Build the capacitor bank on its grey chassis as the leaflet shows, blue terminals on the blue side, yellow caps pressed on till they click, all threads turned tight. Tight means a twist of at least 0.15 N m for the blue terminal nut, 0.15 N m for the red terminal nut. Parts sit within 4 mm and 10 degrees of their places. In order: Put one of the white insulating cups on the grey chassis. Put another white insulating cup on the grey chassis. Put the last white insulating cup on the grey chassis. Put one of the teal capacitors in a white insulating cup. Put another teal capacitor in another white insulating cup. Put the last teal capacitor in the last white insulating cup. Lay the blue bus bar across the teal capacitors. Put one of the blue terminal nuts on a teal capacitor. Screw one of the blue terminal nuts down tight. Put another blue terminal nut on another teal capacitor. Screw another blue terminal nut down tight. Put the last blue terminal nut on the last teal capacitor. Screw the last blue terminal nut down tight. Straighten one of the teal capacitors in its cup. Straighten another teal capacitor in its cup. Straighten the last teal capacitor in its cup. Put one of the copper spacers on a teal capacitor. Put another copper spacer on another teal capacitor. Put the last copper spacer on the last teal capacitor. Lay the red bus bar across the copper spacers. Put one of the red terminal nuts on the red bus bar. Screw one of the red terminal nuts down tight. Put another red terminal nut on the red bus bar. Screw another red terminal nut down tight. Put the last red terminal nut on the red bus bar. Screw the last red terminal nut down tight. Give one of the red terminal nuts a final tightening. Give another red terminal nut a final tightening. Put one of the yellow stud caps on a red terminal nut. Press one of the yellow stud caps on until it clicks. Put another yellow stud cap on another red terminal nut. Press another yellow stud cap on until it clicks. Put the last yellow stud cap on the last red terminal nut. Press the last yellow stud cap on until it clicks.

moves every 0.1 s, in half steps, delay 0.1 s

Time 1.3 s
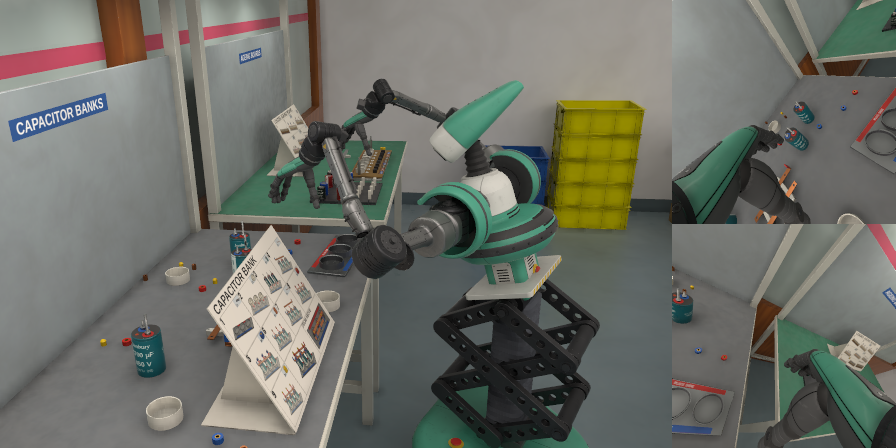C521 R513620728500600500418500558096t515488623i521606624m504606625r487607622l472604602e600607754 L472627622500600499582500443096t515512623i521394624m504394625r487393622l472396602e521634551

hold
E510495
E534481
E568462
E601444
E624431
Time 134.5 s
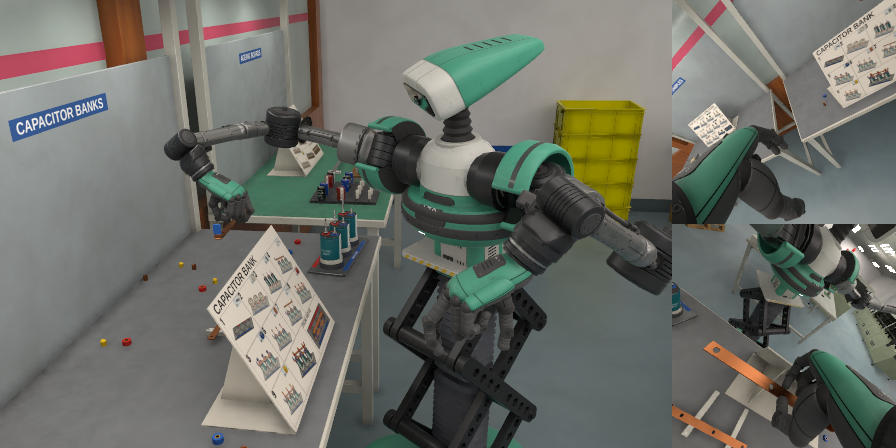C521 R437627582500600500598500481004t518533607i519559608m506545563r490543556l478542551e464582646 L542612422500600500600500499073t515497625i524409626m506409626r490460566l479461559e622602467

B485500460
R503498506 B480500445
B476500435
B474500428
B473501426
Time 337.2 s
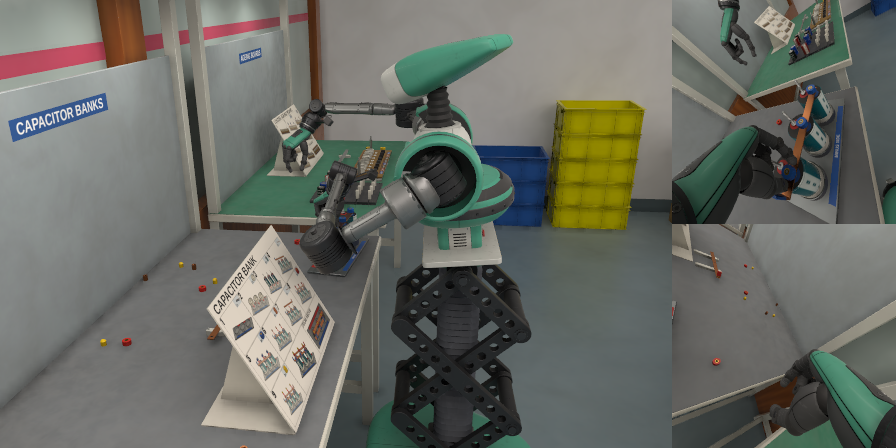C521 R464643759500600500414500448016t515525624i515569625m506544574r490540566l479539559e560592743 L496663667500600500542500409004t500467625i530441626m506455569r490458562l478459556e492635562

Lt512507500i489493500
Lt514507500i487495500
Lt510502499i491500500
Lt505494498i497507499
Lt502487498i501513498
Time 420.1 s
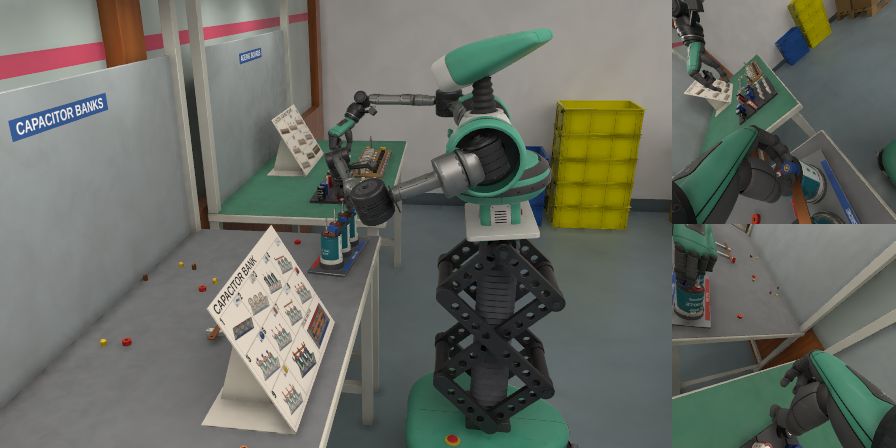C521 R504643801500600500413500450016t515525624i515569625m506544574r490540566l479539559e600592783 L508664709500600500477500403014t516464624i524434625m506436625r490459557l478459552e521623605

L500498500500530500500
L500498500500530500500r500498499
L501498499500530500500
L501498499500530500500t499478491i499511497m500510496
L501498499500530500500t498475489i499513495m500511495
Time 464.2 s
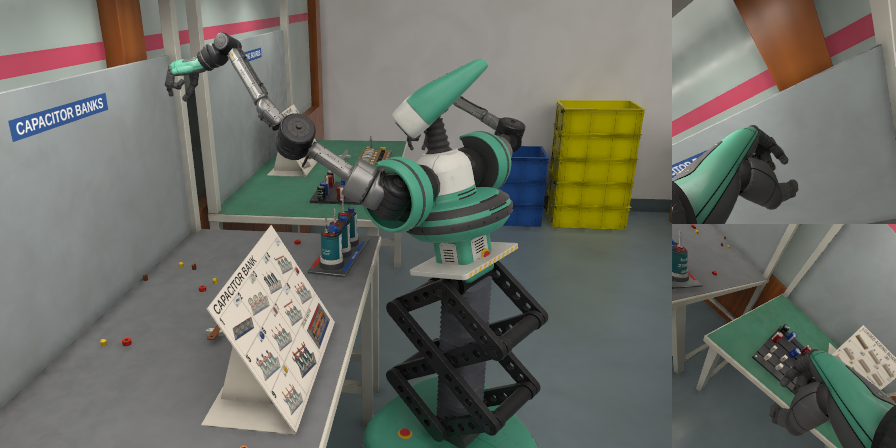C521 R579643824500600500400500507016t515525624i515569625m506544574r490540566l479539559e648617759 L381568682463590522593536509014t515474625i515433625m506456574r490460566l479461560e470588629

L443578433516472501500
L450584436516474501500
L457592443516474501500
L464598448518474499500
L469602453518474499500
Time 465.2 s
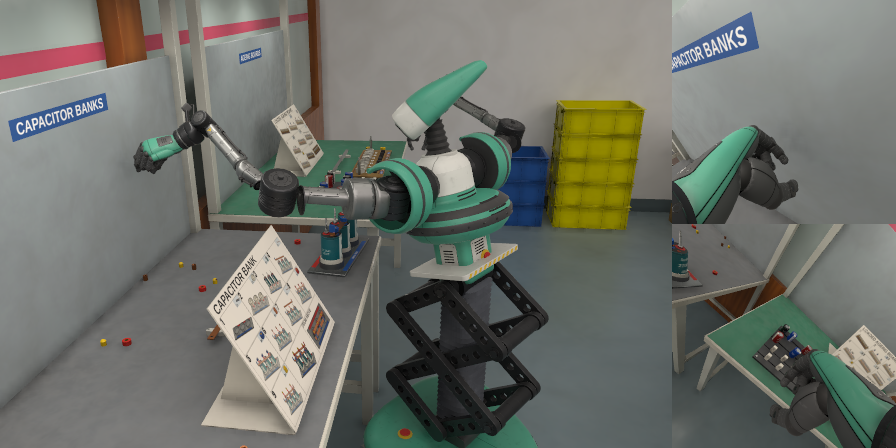C521 R579643824500600500400500507016t515525624i515569625m506544574r490540566l479539559e648618759 L363618658450582529577526558014t515474625i515433625m506456574r490460566l479461560e462617601

L489614476518478499500
L492616481518478499500
L493616483516480499500e504528487
L493618485516480497500e503526493
L496616487518482497500e502526498
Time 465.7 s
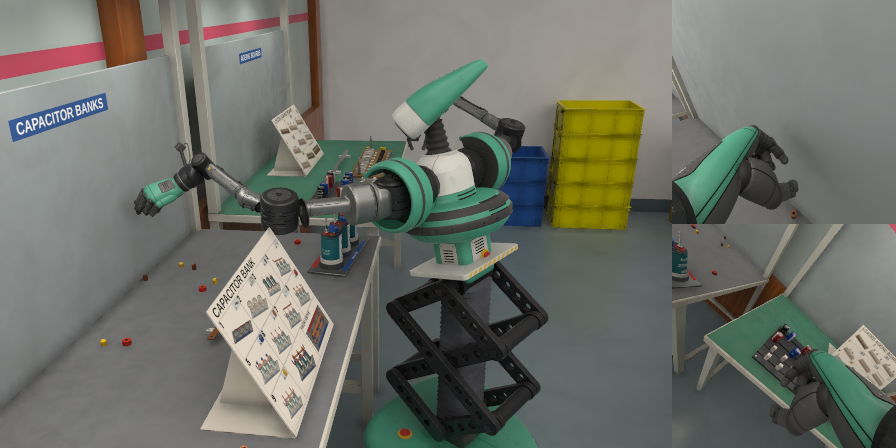C521 R579642824500600500400500507016t515525624i515569625m506544574r490540566l479539559e648617759 L360645654446578531566517573014t515474625i515433625m506456574r490460566l479461560e463624597

L496620491516482497500e501532504
L497606494516484499500
L499598496514486499500
L499582496510488498500
L502572498508490499500
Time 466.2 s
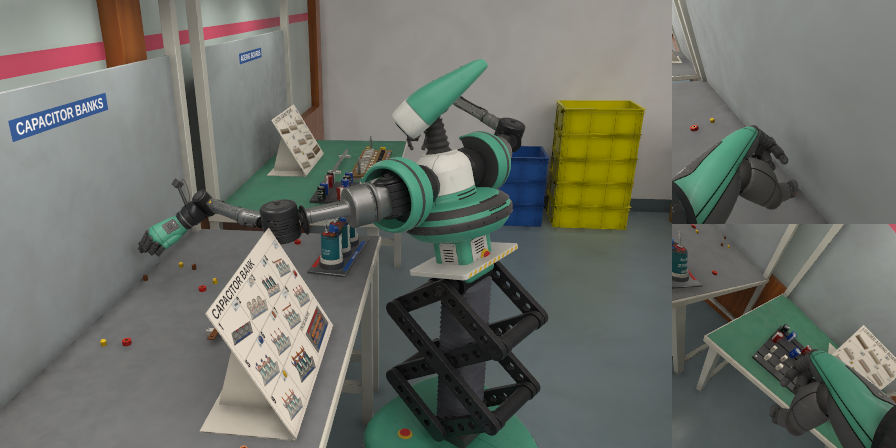C521 R579643824500600500400500507016t515525624i515569625m506544574r490540566l479539559e648617759 L359674651442574534555505584014t515474625i515433625m506456574r490460566l479461560e463633598

L502568498508492499500
L502564498508492499500
L500540498506494499500
L500514500
hold
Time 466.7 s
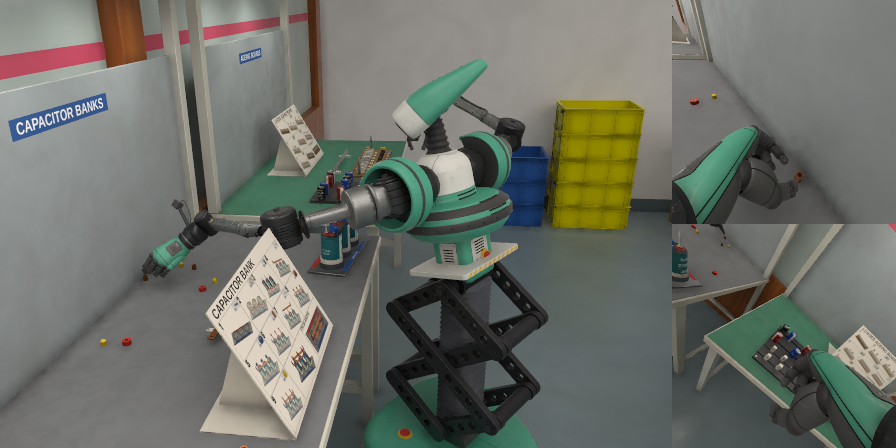C521 R579643824500600500400500507016t515525624i515569625m506544574r490540566l479539559e648617759 L359686651440573534550500587014t515474625i515433625m506456574r490460566l479461560e463637601

hold
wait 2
L492512503
L487522508
L482530511
L480528512e495506538
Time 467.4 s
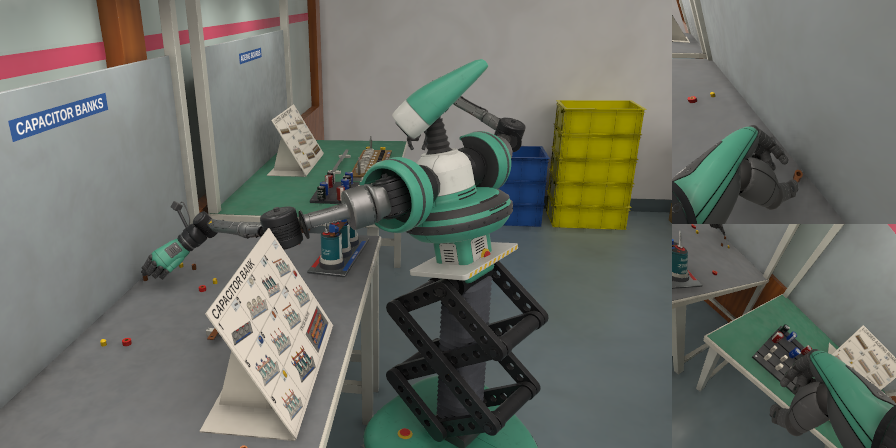C521 R579643824500600500400500507016t515525624i515569625m506544574r490540566l479539559e648617759 L358689652441573534550500587014t515474625i515433625m506456574r490460566l479461560e463639605

L481524509
L483518509
hold
L496504503
hold
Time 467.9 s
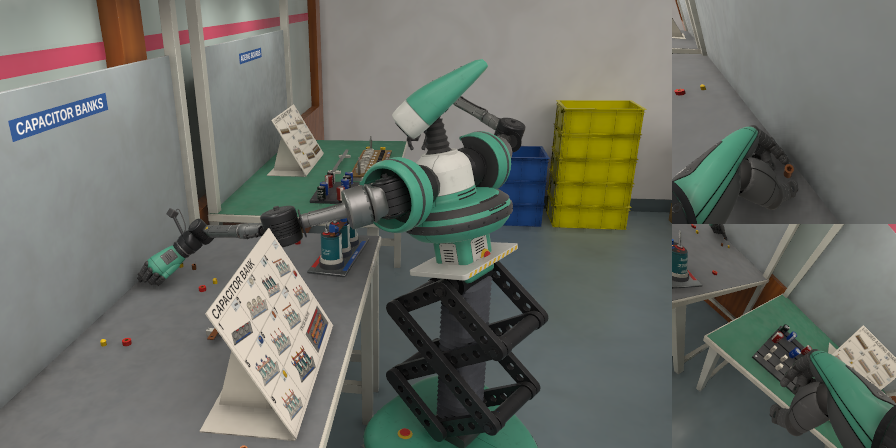C521 R579643824500600500400500507016t515525624i515569625m506544574r490540566l479539559e648617759 L354694655441573535550500586014t515474625i515433625m506456574r490460566l479461560e462640611

Lt500495500i500502500
Lt500493499i500504500
Li500504500
Lt499495500i500505500
Li500505500
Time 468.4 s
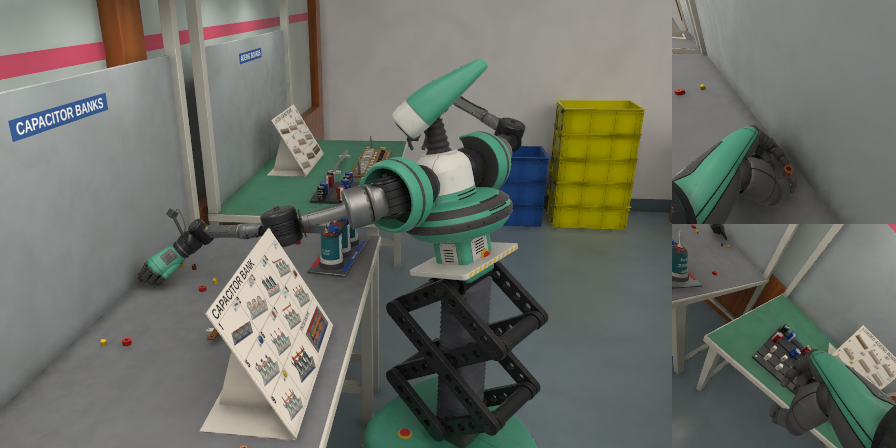C521 R579643824500600500400500507016t515525624i515569625m506544574r490540566l479539559e648617759 L354694654441573534550500587005t515467624i516438625m506456574r490460566l479461560e462640612

Lt499497500i500505500
Lt500499499i500502499
Lt500494498i501505498m500500499r500500499l500500499
Lt500491497i501508497m500500497r500500497l501500497
Lt500494499i500504499
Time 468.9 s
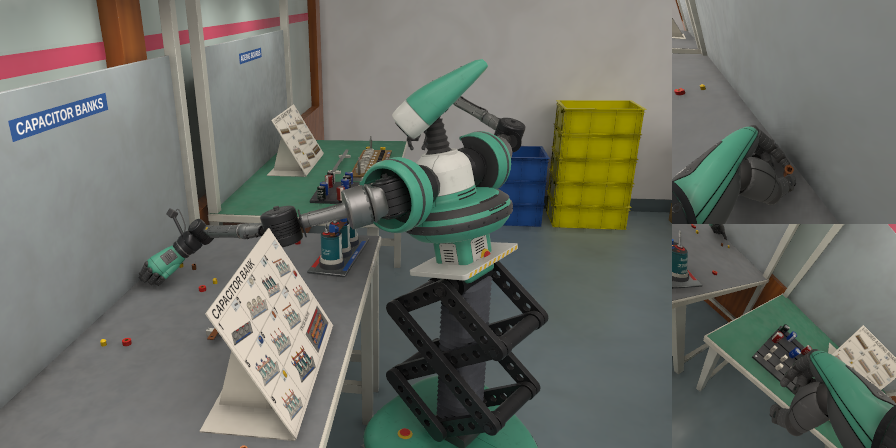C521 R579643824500600500400500507016t515525624i515569625m506544574r490540566l479539559e648617759 L354694654441573534550500587002t515465624i516441625m506456573r490460565l479461558e462640612

Lt500496499i500503499m500500497r500500497l501500497
Lm500500497r500500497
Lm500500497r500499498l500499498
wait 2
L506482511494506499500
L513464526487512498500
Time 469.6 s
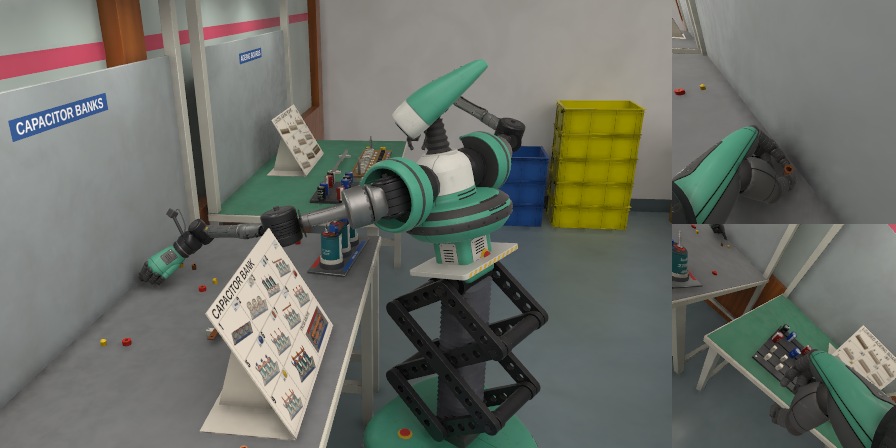C521 R579643824500600500400500507016t515525624i515569625m506544574r490540566l479539559e648617759 L354694654441573534550500587002t515465624i516440625m507456569r490460561l479460555e462640612

L523458547479520498500
L532464563475524496500
L538474574473528497500
L540476572473530497500
L542478563473532495500
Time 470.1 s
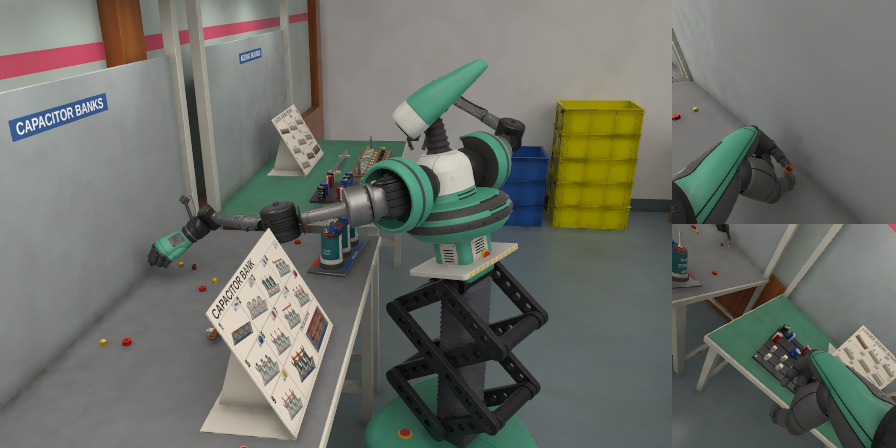C521 R579643824500600500400500507016t515525624i515569625m506544574r490540566l479539559e648617759 L360686667448580530564513576002t515465624i516440625m507456568r490459561l479460555e461637612

L545478559473532495500e496482503
L545478555475532494500e496480503
L544480553477532494500
L545480549477532494500
L547482544476534492500
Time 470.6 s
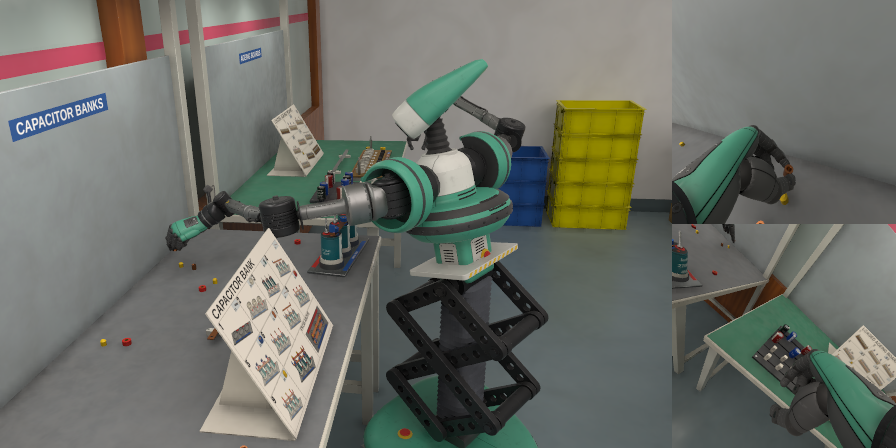C521 R579643824500600500400500507016t515525624i515569625m506544574r490540566l479539559e648617759 L373681683460589523584525548002t515465624i516440625m507456568r490459561l479460555e461633613

L546482540478534492500
L546480540480534491500
L546480538482534491500
L547482536482536489500e499480496
L547482532482536489500
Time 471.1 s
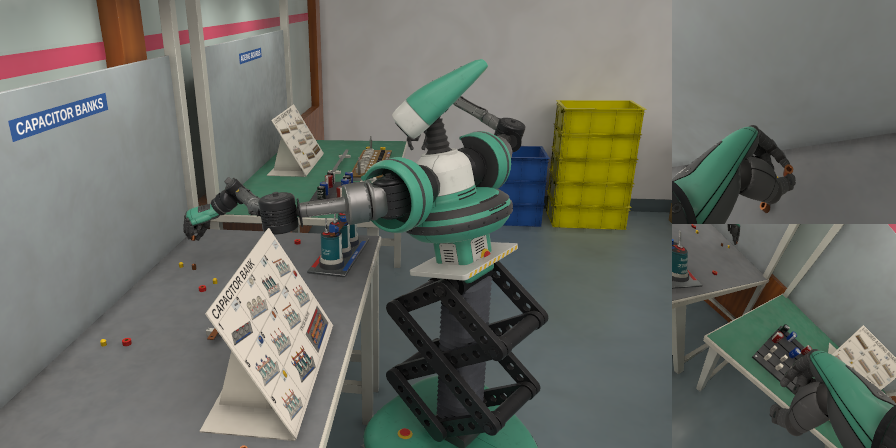C521 R579643824500600500400500507016t515525624i515569625m506544574r490540566l479539559e648617759 L384677692471594516595526519002t515465624i516440625m507456568r490459561l479460555e461631612

L547480532484536489500
L548482530484536489500
L548482530486536488500
L548482528488536488500
L547482526488536488500
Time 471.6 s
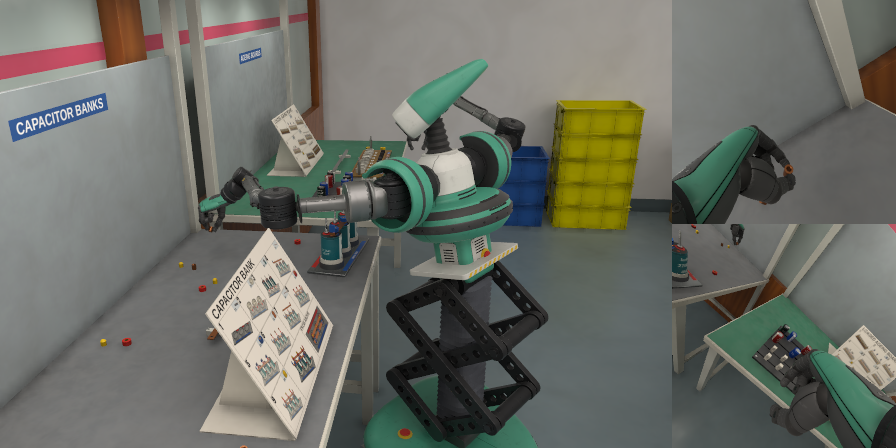C521 R579643824500600500400500507016t515525624i515569625m506544574r490540566l479539559e648617759 L397673700485598508597516485002t515465624i516440625m507456568r490459561l479460555e460627612

L549484524487538486500
L549484524489538486500
L549482522491538485500m500500499r500499499e499486504
L551482521491536485500e499486506
L550484519491536483500e499490508
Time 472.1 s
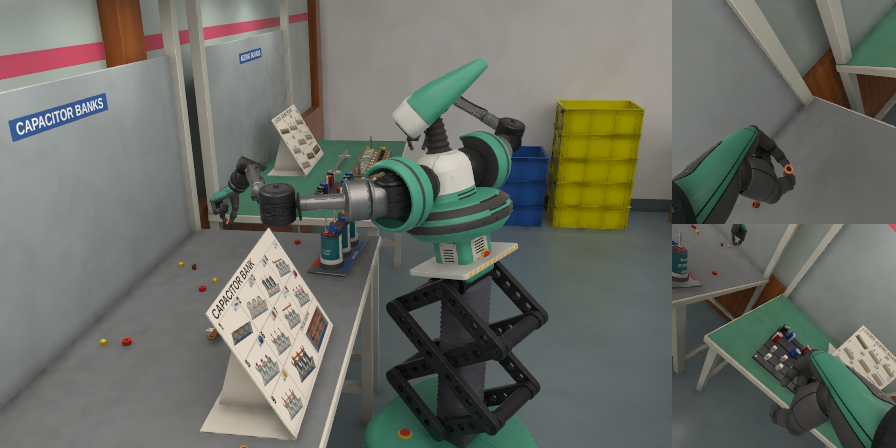C521 R579643824500600500400500507016t515525624i515569625m506544574r490540566l479539559e648617759 L411669706499600500587501450002t515465624i516440625m507456568r490459560l479460555e460624613

L552484519493536483500t501496499e500494510
L550484517495538483500e500494510
L552484515495538483500
L553484513497536482500
L553484513496536480500t500496499
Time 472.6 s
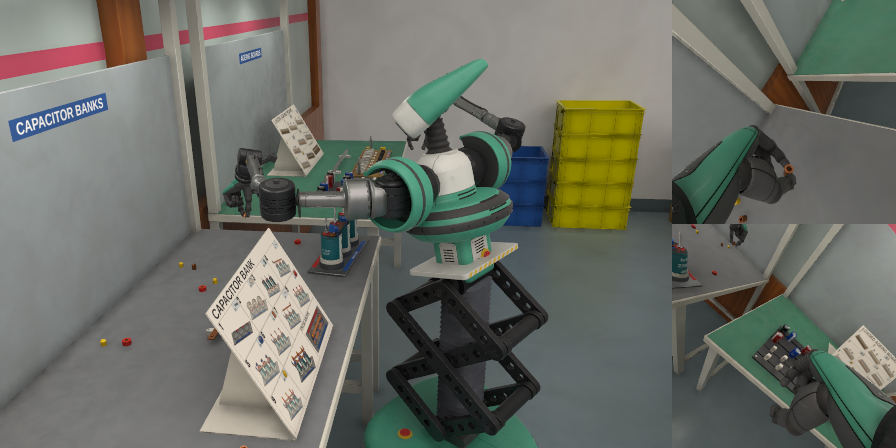C521 R579643824500600500400500507016t515525624i515569625m506544574r490540566l479539559e648617759 L425665710512599492565485426002t516465624i516440625m507456568r490459560l479460555e460623615

L553484513498536480500
L555484512498536480500
L557486510500536480500
L556486508500534480500
L556484506502534477500
